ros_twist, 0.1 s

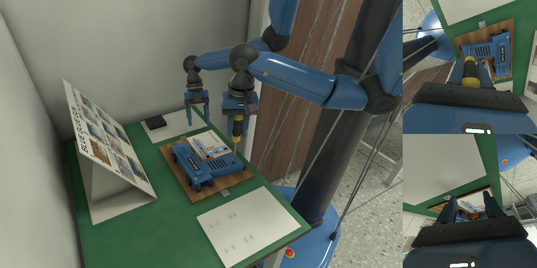R 366 -247 827, 9 49 -87, -98 18 0, 60. L 345 18 963, 0 0 -100, 93 -37 0, 30. Base. Camera 660 542 1432, -28 -73 -62, -93 37 -1

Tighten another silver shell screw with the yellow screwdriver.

right_twist: {linear: {x: 0.000, y: 0.000, z: 0.000}, angular: {x: 0.00, y: 0.00, z: 0.00}}
right_gripper: {position: 0.060}
left_twist: {linear: {x: 0.004, y: -0.002, z: 0.000}, angular: {x: 0.01, y: -0.01, z: -2.23}}
left_gripper: {position: 0.000}
cmd_vel: {linear: {x: 0.000, y: 0.000}, angular: {z: 0.00}}
